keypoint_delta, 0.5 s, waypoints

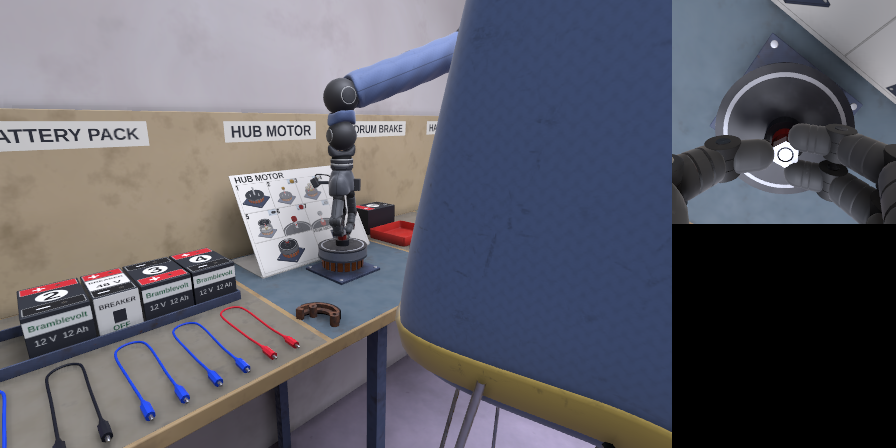R 12 278 961, -1 100 0, 26 0 97, 8, tips 0 -19 159, 15 13 160, -15 11 161. Base. Camera 386, 0 25 97, 100 2 0

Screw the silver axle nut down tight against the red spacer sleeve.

R499500500489501519510501483t500508497i500494497m500494496 B500500500
